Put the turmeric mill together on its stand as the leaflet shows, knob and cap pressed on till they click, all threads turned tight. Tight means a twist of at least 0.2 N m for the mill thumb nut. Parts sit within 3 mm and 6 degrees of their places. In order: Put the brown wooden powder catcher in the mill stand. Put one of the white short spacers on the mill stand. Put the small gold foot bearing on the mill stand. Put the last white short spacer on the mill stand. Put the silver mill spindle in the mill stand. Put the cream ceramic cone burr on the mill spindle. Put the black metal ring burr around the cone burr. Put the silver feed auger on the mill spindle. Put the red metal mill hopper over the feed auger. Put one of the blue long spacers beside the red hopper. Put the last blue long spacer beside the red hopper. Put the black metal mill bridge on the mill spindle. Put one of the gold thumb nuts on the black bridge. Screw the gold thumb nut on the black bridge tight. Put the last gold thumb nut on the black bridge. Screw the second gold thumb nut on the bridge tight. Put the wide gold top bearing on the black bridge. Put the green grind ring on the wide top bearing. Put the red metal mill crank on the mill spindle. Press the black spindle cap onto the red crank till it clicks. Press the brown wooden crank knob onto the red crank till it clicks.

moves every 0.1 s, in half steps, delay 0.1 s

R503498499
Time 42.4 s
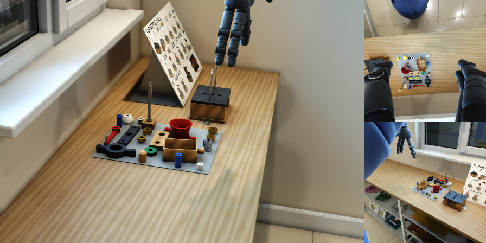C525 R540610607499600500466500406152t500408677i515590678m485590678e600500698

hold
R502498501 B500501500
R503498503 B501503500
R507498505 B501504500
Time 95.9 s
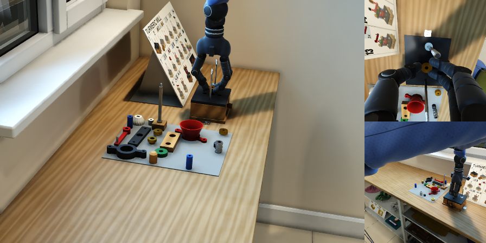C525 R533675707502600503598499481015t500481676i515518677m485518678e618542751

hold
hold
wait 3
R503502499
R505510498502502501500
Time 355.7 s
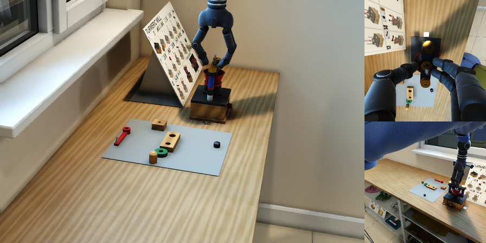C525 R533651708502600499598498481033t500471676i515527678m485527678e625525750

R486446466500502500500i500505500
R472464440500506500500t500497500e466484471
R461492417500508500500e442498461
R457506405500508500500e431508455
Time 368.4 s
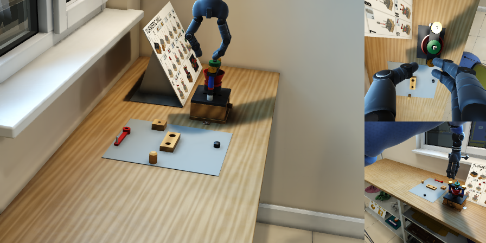C525 R524644692500600500599500486034t500471676i515527678m485527678e612520738

R434528422499490502500i500497499m500497499e420524443
R429532431499492502500i500498500m500498500e421530441
R423538442499494502500t500502499i500497499m500497499e420536437
R416542448501494503500t500499500i500501500m500501500
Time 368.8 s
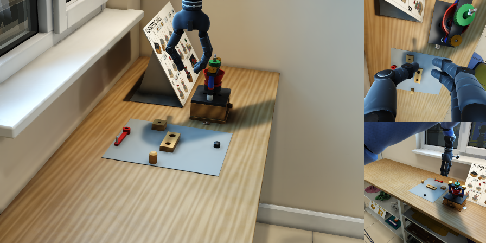C525 R508651677501600500600499493028t500474676i515525678m485525678e595525724

R416546454501492503500t500503500i500498500m500498500
R415548458499492502500t500505499i500496499m500496499
R413550464499494502500t500507498i500494499m500495499
R414550468501494503500t500498501i500501501m500501501
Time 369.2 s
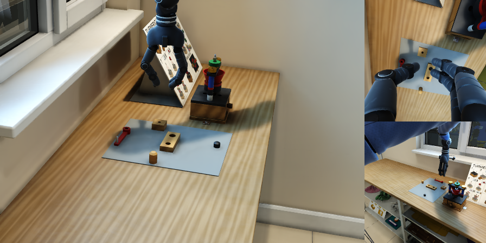C525 R489661667501600500600499498022t500478675i515522677m485522677e579535709

R416552469501494504500t500495502m500503501
R417552469501494504500i500504501
R431558474
R448562480501496503500
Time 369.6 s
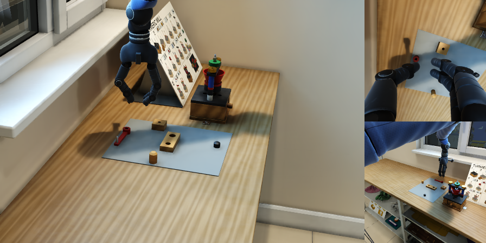C525 R471673660501600499600499502027t500474677i515524678m485524678e567547692

R474552491e477570475
R492534497
R501516504
hold
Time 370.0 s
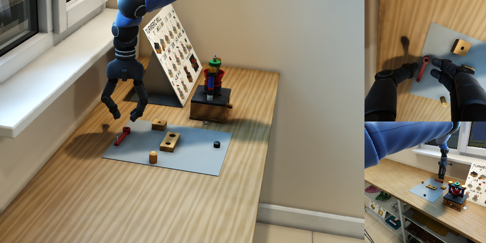C525 R466684659501600500600499504028t500474677i515524678m485524678e564556689

hold
R501498496
hold
hold
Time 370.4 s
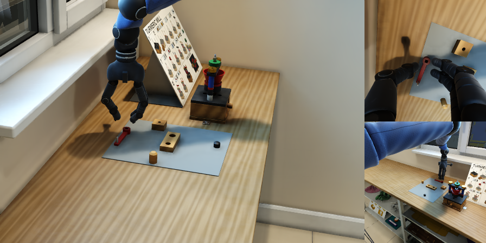C525 R466684659500600500600500504028t500474677i515524678m485524678e564556689

hold
R502496501
hold
R503498499
hold
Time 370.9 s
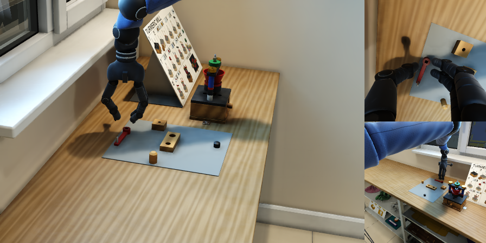C525 R466684659500600500600500504028t500474677i515524678m485524678e564556690

hold
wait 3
R501504496500502500500
R503514497
R503522497501502503500
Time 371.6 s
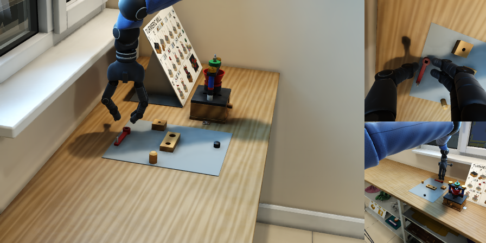C525 R466685659500600500600500503028t500474677i515524678m485524678e564557690

R503526499501504503500
R501528496500502500500
R501524496
R501520496
